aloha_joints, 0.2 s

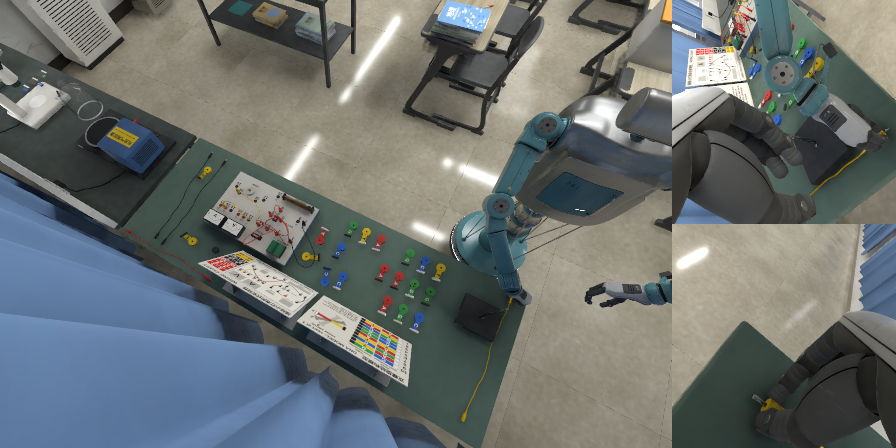R joints 65 8 -92 47 108 -43 -64, 505 4 15, 0 0 -100, 7 100 0, 2, tips 16 33 125, 16 57 125, 6 44 69. L joints 60 40 -41 107 78 -79 -39, 494 145 298, 31 2 -95, -8 100 0, 25, tips 15 -27 125, 24 -67 125, 6 -67 125. Torso joints 378. Base. Camera 1006 -517 1378, -32 -21 -92, -46 89 -5
[1.054, 0.696, -0.724, 1.864, 1.363, -1.384, -0.689, 0.26, 0.015, -0.027, 0.125, 0.024, -0.067, 0.125, 0.006, -0.067, 0.125, 1.141, 0.141, -1.612, 0.825, 1.886, -0.754, -1.115, 0.02, 0.016, 0.033, 0.125, 0.016, 0.057, 0.125, 0.006, 0.044, 0.069, 0.378, 0.000, 0.000, 0.000]

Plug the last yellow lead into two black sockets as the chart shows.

[1.069, 0.592, -0.761, 1.729, 1.376, -1.390, -0.662, 0.26, 0.015, -0.027, 0.125, 0.024, -0.066, 0.125, 0.006, -0.066, 0.125, 1.155, 0.178, -1.620, 0.901, 1.864, -0.734, -1.080, 0.00, 0.016, 0.040, 0.123, 0.017, 0.053, 0.124, 0.006, 0.044, 0.066, 0.378, 0.000, 0.000, 0.000]
